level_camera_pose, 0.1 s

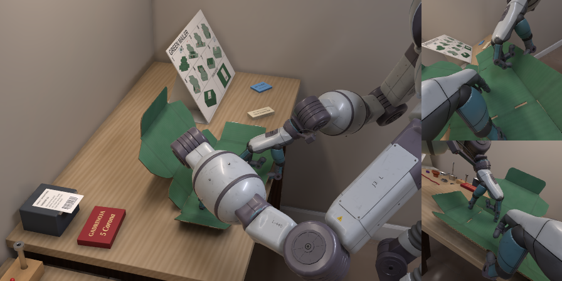R 149 1003 1345, -15 98 -16, -98 -13 14, 25, tips 24 27 134, 25 89 135, 8 55 93. L -2 1008 1293, -1 100 2, -20 1 -98, 77, tips 22 10 152, 23 -121 155, 8 -54 93. Base. Camera 1028, 0 54 84, 100 -1 0
R537751586485598484402487514025t500500500i500500500m500500500 L499752573499600502480501402077t500500500i500500500m500500500 B500500500

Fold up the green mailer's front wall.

R532746592488597479401491514023t499502499m500500499 L500758573500600500481500402062t504495501i502511503
